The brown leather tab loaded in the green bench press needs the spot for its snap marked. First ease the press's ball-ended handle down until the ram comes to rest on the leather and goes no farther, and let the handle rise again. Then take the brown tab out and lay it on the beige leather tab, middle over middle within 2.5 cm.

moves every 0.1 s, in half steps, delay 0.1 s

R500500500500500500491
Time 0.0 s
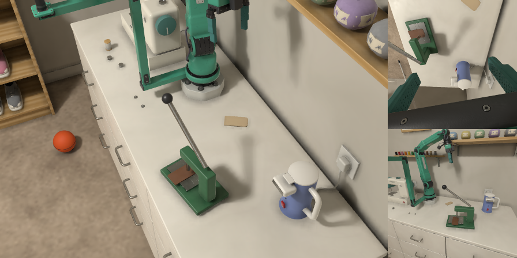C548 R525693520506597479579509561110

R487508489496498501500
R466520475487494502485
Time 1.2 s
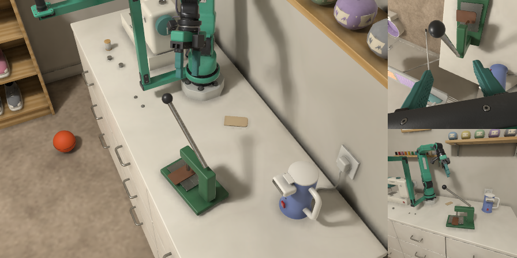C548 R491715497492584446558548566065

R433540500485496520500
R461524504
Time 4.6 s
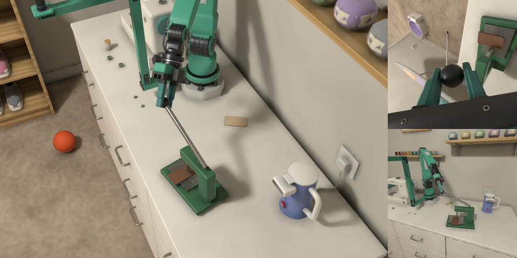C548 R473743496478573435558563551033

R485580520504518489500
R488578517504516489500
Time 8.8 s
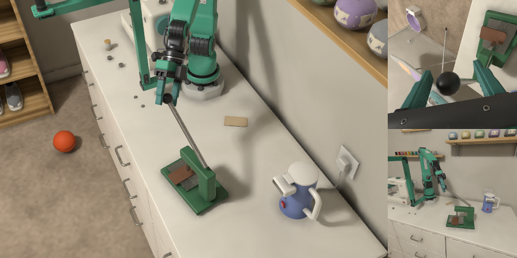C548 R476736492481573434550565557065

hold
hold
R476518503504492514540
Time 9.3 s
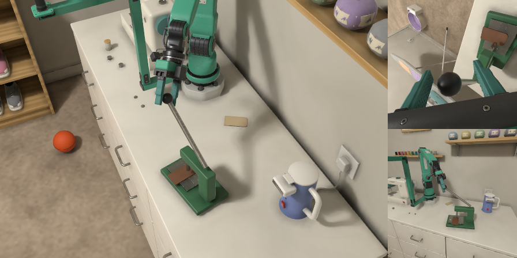C548 R474737492480572434547566558065

R405586514519464554540
R403602509522458562522
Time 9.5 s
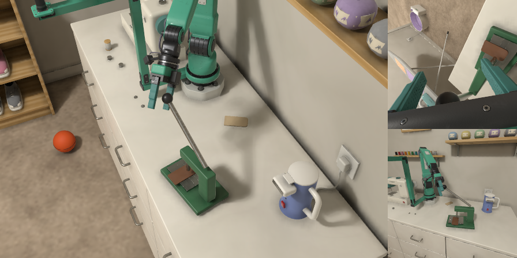C548 R468742492476572435534569564099

R409612503524452564500
R430616488526444565500
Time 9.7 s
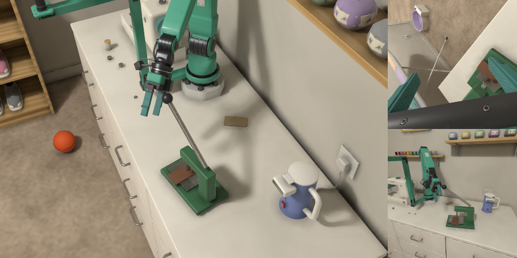C548 R462748493472572436519569569110

R453618475526440563500
R479618462525436560500
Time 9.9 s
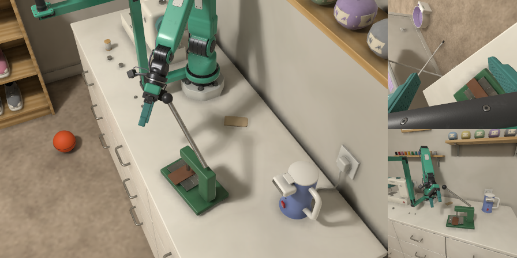C548 R455760492468571437491564576110

R496618455526434558500
R508618448523432560500
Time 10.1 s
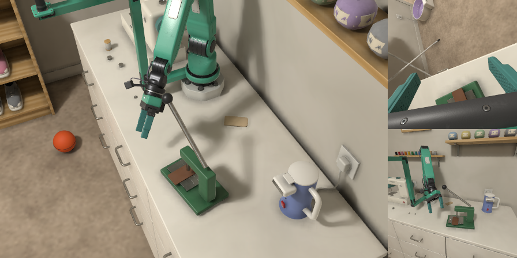C548 R453769489468570436468555577110

R516614444521430559500
R529602434520430557500
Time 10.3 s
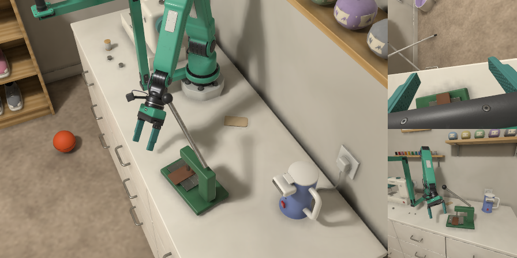C548 R454778484469569435446543572110

R541586425517434552500
R544568422512444542500
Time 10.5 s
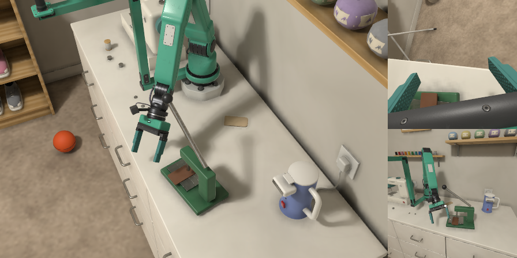C548 R456787479471568433427530562110

R539554430509458530500
R528534452505474518500
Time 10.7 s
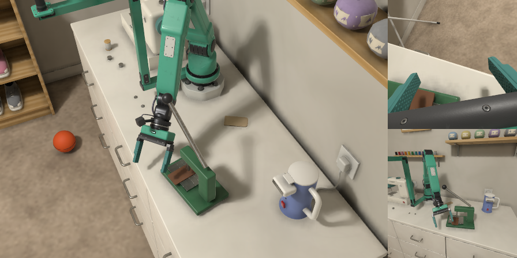C548 R459792473473567431416518551110

R517518474
hold
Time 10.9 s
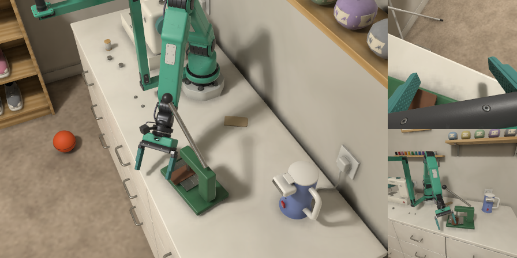C548 R461795469475567430412513545110

hold
hold
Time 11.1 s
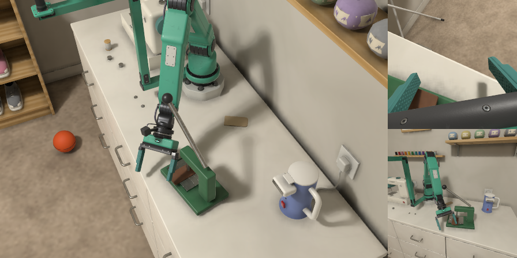C548 R462795468475567430411513544110

hold
R503506490
R506514481500498500500
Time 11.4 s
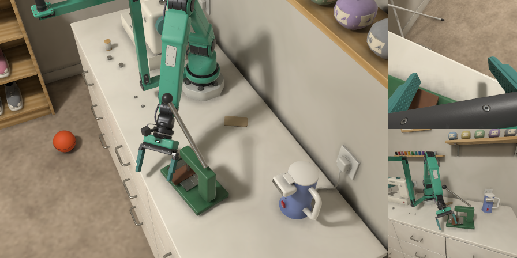C548 R462795468475567430411513543110

R511520472500496500500
R515524473500496500500
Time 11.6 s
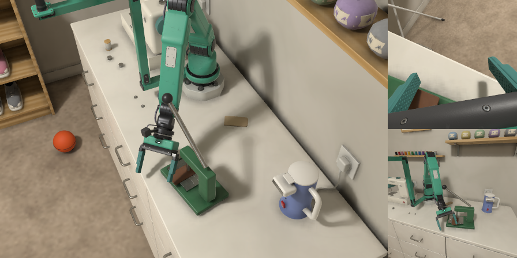C548 R462796467476567430411513543110

R517524478500494500500
R519522487
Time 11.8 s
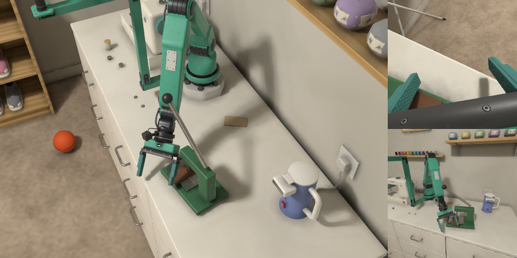C548 R463798465477567429410513542110

R515514500501494503500
R507504511502492507500
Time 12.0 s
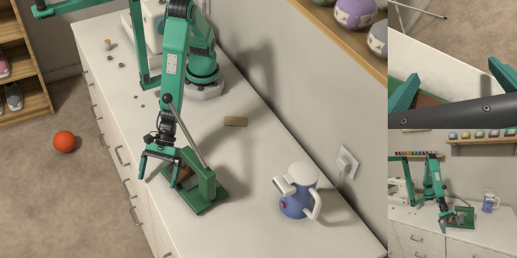C548 R465800464477567429410513541110

R500496519504488514500
R495488523505486518500
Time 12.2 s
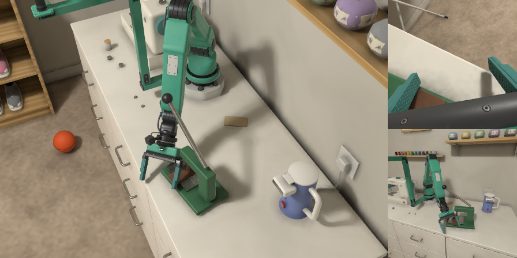C548 R465800464478567429409512539110

R495488528505486516500
R497490529506490514500
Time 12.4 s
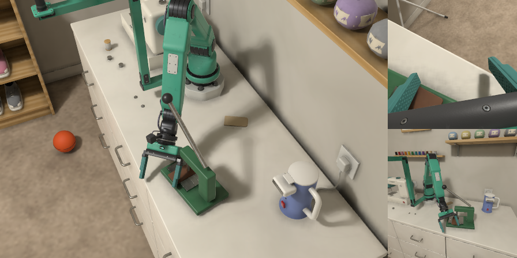C548 R465800466477567429407507536110

R501492530
R503496530
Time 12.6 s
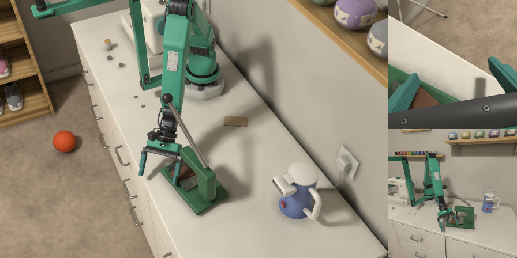C548 R465799468477567429406502533110

R504496527
R504498522
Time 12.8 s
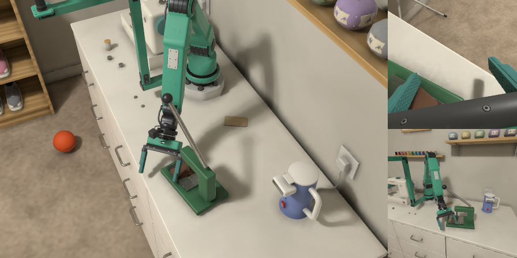C548 R465798470477567430405501532110

R503488511
R503480505
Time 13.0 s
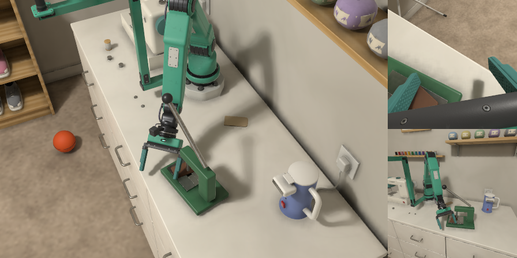C548 R466798472477567430405500532110

R505474516
R513476538
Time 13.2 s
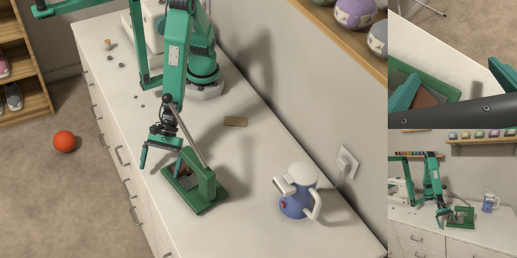C548 R466797473477567430405500532110

R525482560500498500500
R541488570500496500500
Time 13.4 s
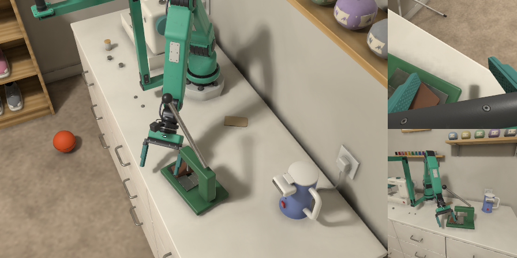C548 R466795475477567430405500532110

R565494554502488501500
R585500531504482499500
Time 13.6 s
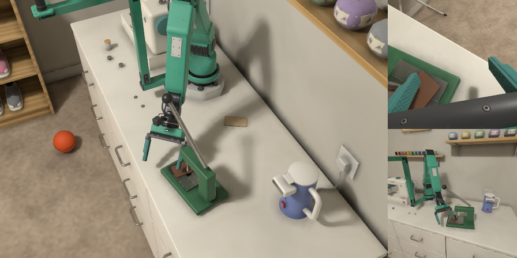C548 R469793480477567429405500531110

R593502511504478499500
R590504499504478499500
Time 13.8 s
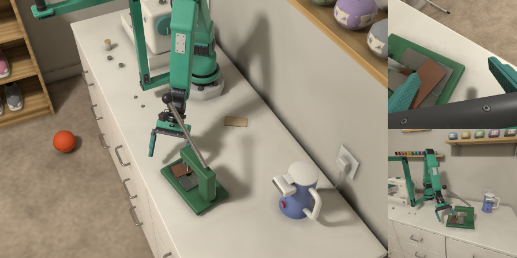C548 R475793484480568429404500527110

R579502496503480499500
R563502493503484499500
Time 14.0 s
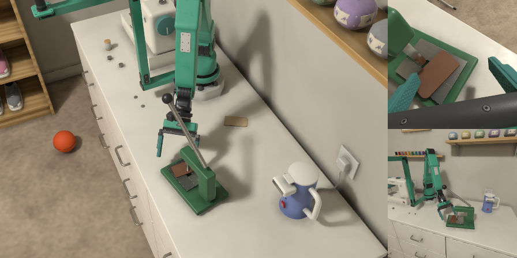C548 R482793484485569429402500521110

R542502494
R524500497502494501500
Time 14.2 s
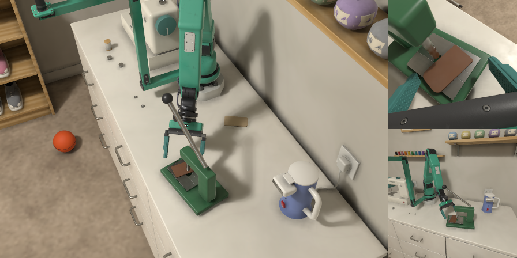C548 R488794484488569429401500516110

hold
hold
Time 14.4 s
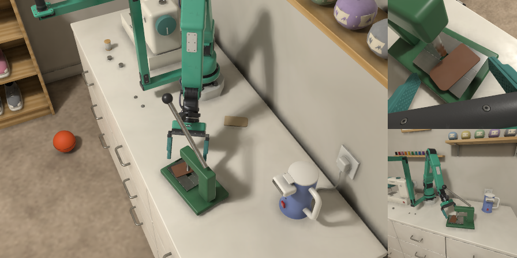C548 R490794483490569429401500514110

R503500499
R501500498500500500500
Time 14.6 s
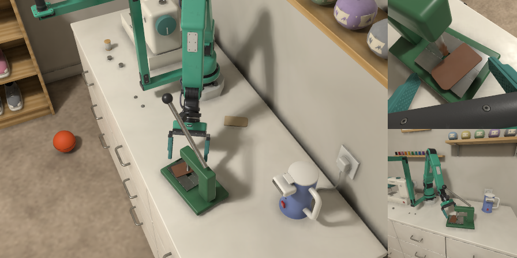C548 R490794483490570429401500513110

R497500501500500500460
R490500512504504499460
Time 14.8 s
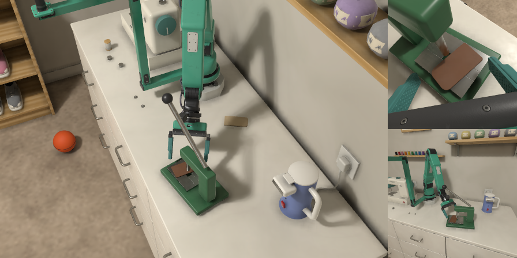C548 R491794483490570429401500513110

R478502524509508499460
R468504536513510498460
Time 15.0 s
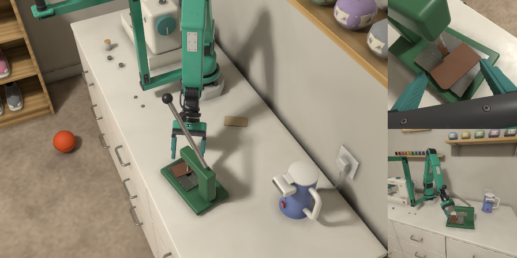C548 R490794484490570430401500514074

R465510539515512499500
R471522533511510497500
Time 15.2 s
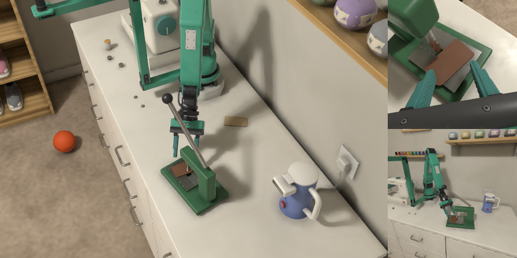C548 R487794487488573432401500517046

R481530519
R495528503500502500500
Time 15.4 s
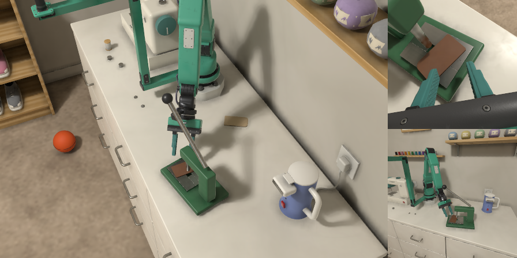C548 R485796489487575435402500520045

R504514489493498502500
R513506479489494503500
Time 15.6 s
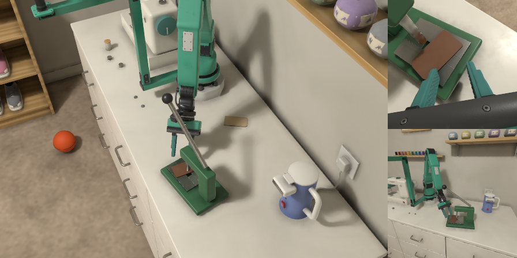C548 R485798490487575435402500520045

R519500474486494504500
R519500473489494503500
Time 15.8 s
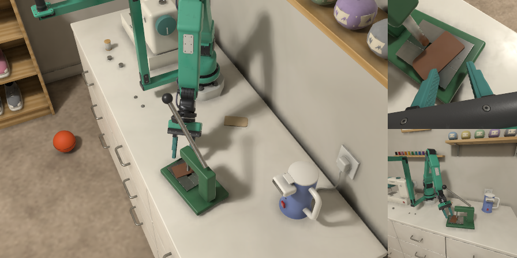C548 R486798488487573433402500519045

R520500471491494501500
R515500471496494501500
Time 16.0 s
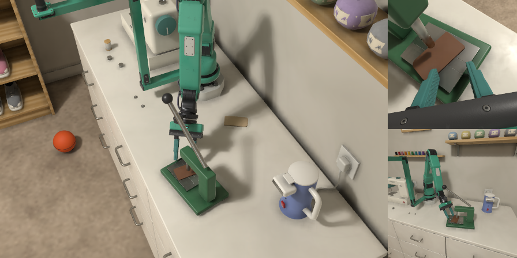C548 R487798486488570430401500517045

R513500473
R507500477
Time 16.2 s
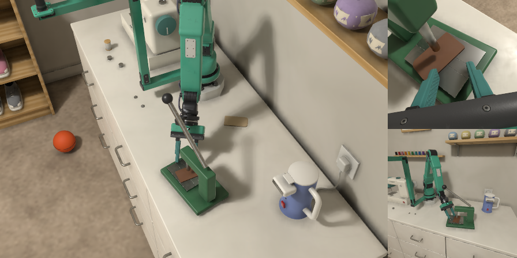C548 R488798483489569429401500515045

R504500482500498500535
R504496493
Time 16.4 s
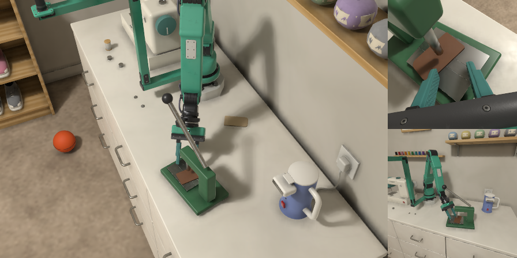C548 R489798482489569429401500515045

R504490499500498500540
R506484506500498500540
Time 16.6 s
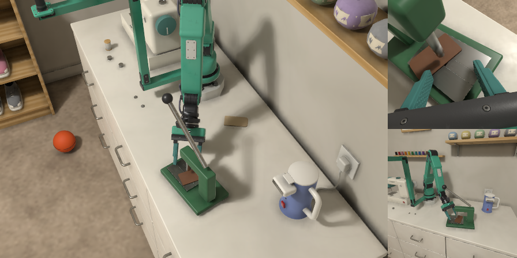C548 R489798481490569429401500514077

R506482506500498500525
R505486504
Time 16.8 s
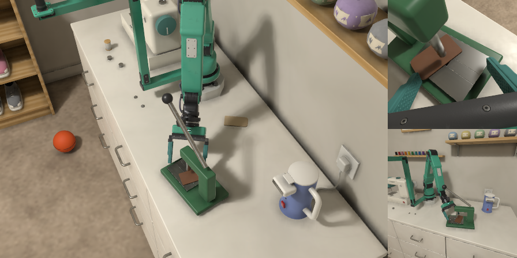C548 R490796481490569429401500514110

hold
hold
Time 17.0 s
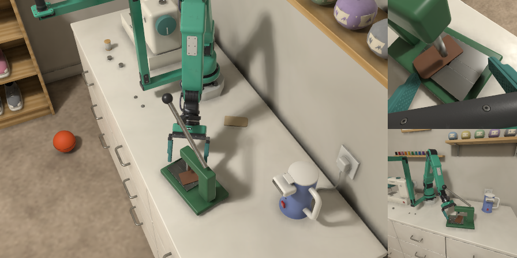C548 R490795482490569429401500514110

hold
hold
R507500485494498500500
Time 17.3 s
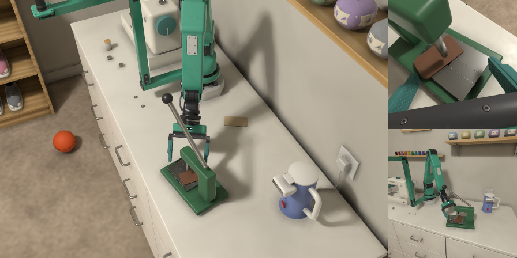C548 R490795482490569429401500514110

R514500469485496501500
R520502458480494502500
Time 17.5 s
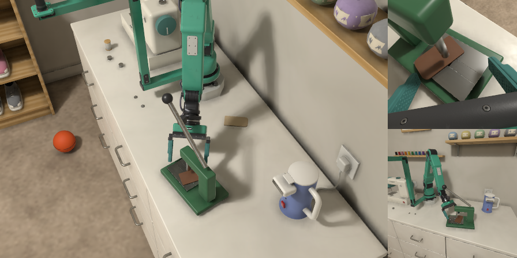C548 R491795481491568428401500513110

R520502456480494502500
R519502460482494503500
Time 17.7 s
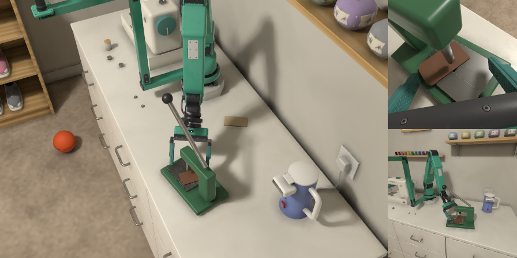C548 R492795477491564424401500512110

R518502464485494501500
R513506471487496502500
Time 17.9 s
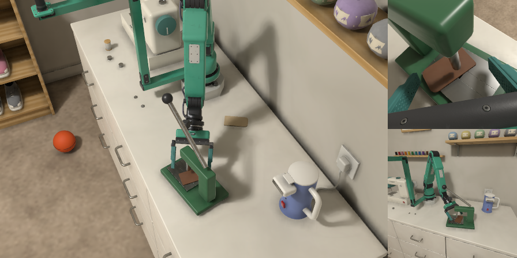C548 R494795474492561421400500510110

R510510474489498501500
R505514483
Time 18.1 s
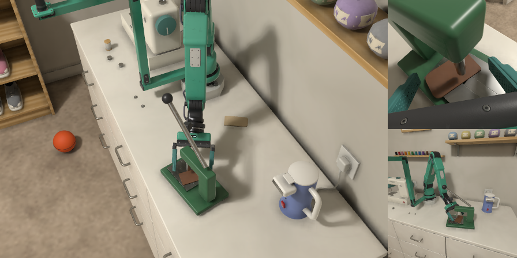C548 R495796472493558419400500509110

R502514488
hold
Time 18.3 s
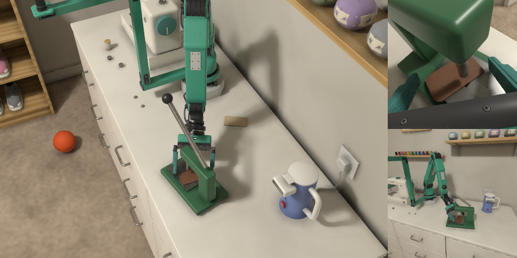C548 R495797470493556418400500508110

R501506496
hold
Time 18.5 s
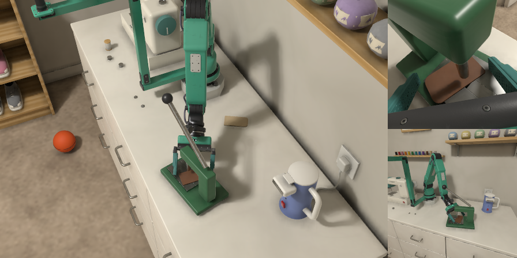C548 R495798470493556417400500508110

R500502500500500500496
hold
hold
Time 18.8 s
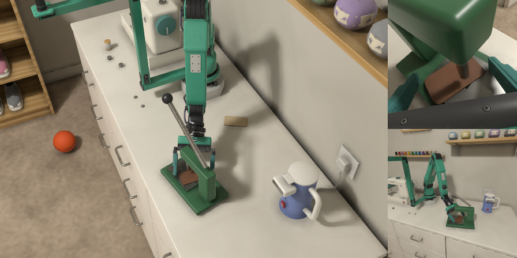C548 R495798470493556417400500508110

hold
R502502501500500500496
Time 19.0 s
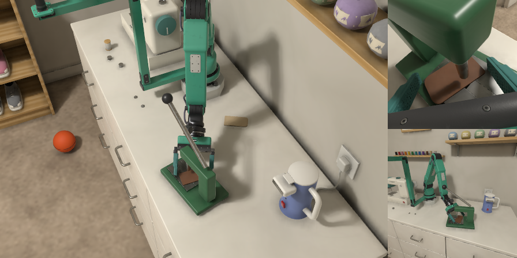C548 R495798470493556417400500508106

hold
R501502498500500500496
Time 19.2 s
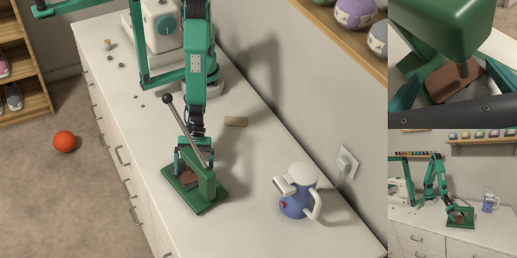C548 R495798470493556417400500508102

hold
R499502497501500498496
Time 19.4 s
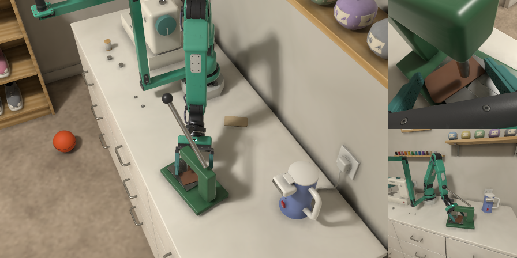C548 R495798470493555417400500508098

hold
hold
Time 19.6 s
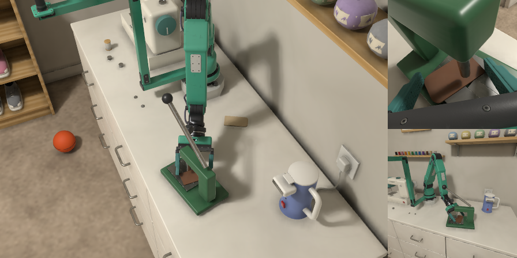C548 R495798470493556417400500508097

hold
R499494502501500498496
R502488507503500499500
